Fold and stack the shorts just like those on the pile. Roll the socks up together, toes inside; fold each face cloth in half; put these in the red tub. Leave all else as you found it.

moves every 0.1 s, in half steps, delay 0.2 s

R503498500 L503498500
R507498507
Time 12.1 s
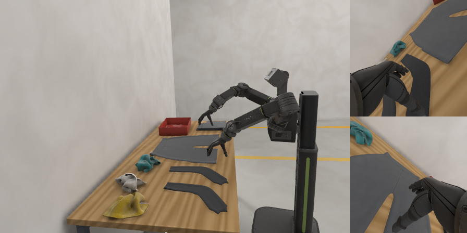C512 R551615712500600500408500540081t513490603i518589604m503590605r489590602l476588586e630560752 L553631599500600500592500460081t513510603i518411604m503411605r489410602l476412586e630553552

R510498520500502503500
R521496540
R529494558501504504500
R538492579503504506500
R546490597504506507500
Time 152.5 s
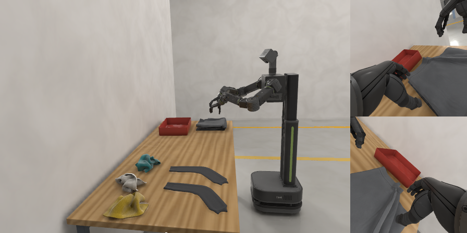C512 R593618877490599488401490500061t513503605i518576605m503576605r489576602l477576591e678591932 L587619823498597524585514449061t513497605i518424605m503424605r489423602l478425592e646587735

R435550462486504491500t500497500i500503500m500503500r500503500l500504499 L480552543516510485500i500498500r500498500e484520542
R435552462488504490500 L480552540516510485500t500503500i500497500m500498500r500498500l499495498
R436554463488504490500t500498500i500503500m500503500r500503500l500503499 L481554539516510485500m500498500r500498500
R439556464486502491500t500498500l500503499 L483556538516508485500t500502500i500498500r500498500l499496498
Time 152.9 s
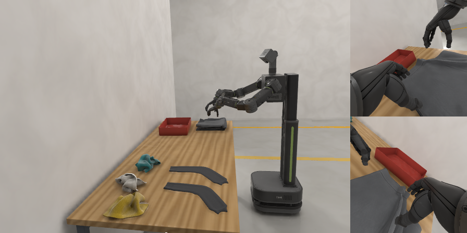C512 R583626871496598481400496503067t513500605i518579605m503579605r489579602l477578590e670592922 L584627830508594532583511446066t513500605i518421605m503421605r489421602l477423591e644590742

R441558465489502494500 L484560536513506488500
R445558467493502495500 L487560536510504491500r500499500
R450556470496502498500 L489558532
R459552476 L492552527
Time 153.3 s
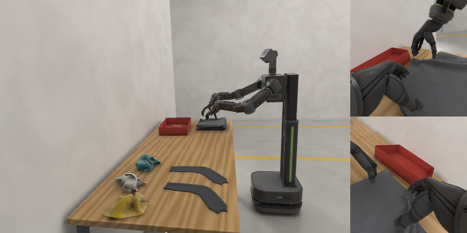C512 R573635865501597475400501504070t513498604i518581605m503581605r489581602l477581589e664593910 L581636836517591539582509443070t513502605i518419605m503420605r489419602l477421590e642595749

R468542480 L495544518
R477532486 L499534514
R488520492 L501520510
hold
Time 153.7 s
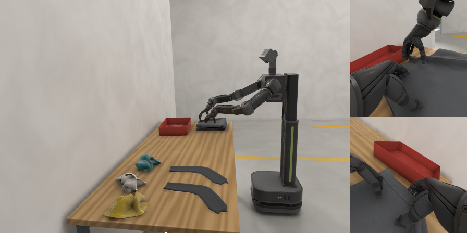C512 R567642861501596474400502504070t513498604i518581605m503581605r489581602l477581589e660593900 L580644839518590540582509443070t513502605i518419605m503420605r489419602l477421590e642598754

hold
hold
R503498500
hold
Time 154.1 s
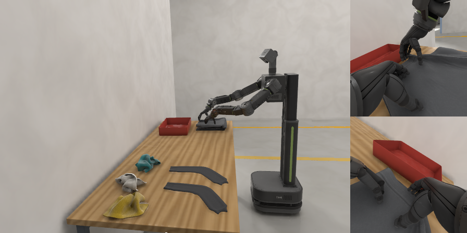C512 R566644861500597474400502504070t513498604i518581605m503581605r489581602l477581589e659593898 L579645840518590540582509443070t513502605i518419605m503420605r489419602l477421590e642599755

hold
hold
hold
R504496502
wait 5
L501502501
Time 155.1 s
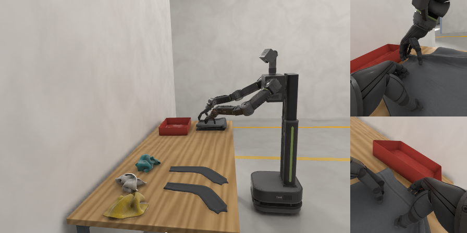C512 R566644861500597474400502504070t513498604i518581605m503581605r489581602l477581589e659593898 L579645840517590540582509443070t513502605i518419605m503420605r489419602l477421590e642599755

hold
L504504502
L504504502
L503506500
L503506500
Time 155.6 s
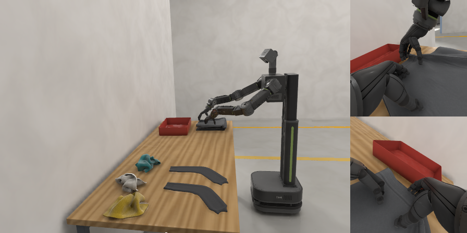C512 R566644861500597474400502504070t513498604i518581605m503581605r489581602l477581589e659593898 L579646840517590540582509443070t513502605i518419605m503420605r489419602l477421590e642599755

L503506500
hold
L503504500
L503506500
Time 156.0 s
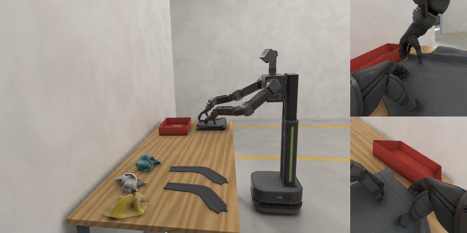C512 R566644861500597474400502504070t513498604i518581605m503581605r489581602l477581589e659593898 L579647840517590540582509443070t513502605i518419605m503420605r489419602l477421590e642599756

L503506500
L504508502
L503498500r500499500
hold
